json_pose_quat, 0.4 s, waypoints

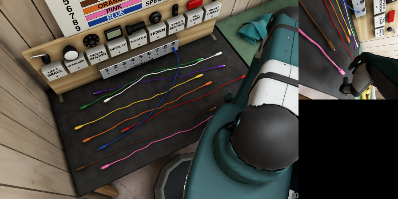R 26 -347 32, -45 -28 -85, 52 -85 1, 15, tips 17 26 106, 17 68 107, 7 44 74. Base. Camera 188 181 990, 21 -39 -90, -92 -39 -4
{"arm": {"position": [0.026, -0.347, 0.032], "rotation": [0.080, 0.926, 0.259, -0.264], "gripper": 0.015, "thumb": [0.017, 0.026, 0.106], "index": [0.017, 0.068, 0.107], "middle": [0.007, 0.044, 0.074]}, "base": [0.000, 0.000, 0.000]}

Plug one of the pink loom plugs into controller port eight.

{"arm": {"position": [0.032, -0.359, 0.000], "rotation": [0.067, 0.919, 0.282, -0.266], "middle": [0.007, 0.044, 0.073]}}
